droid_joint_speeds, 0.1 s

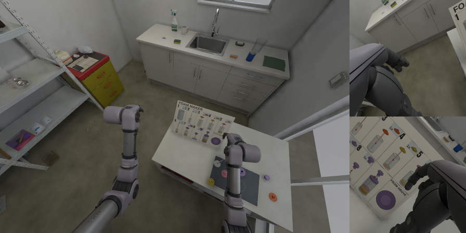R joints 5 3 109 3 -76 1, 506 -285 232, 2 0 -100, 100 0 2, 46, tips 15 3 125, 24 85 121, 5 44 75, -11 40 66, -27 38 59. L joints 24 -1 107 -1 -93 0, 565 264 343, 0 0 -100, -100 0 0, 96, tips 15 12 123, 26 -105 124, 5 -106 125, -16 -106 122, -40 -102 103. Torso joints 693. Base. Camera 229 8 942, 53 6 -85, 11 -99 0

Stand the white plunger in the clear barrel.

[-0.35, 0.10, 0.14, 0.08, 0.33, 0.05, 0.60, 0.000, 0.034, -0.050, -0.013, -0.030, -0.017, 0.000, 0.000, 0.000, 0.000, 0.000, 0.000, 0.000, 0.000, 0.000, -0.01, 0.00, 0.01, 0.00, 0.00, 0.00, 0.00, 0.000, 0.000, 0.000, 0.000, 0.000, 0.000, 0.000, 0.000, 0.000, 0.000, 0.000, 0.000, 0.000, 0.000, 0.000, 0.000, 0.000, 0.000, 0.00]
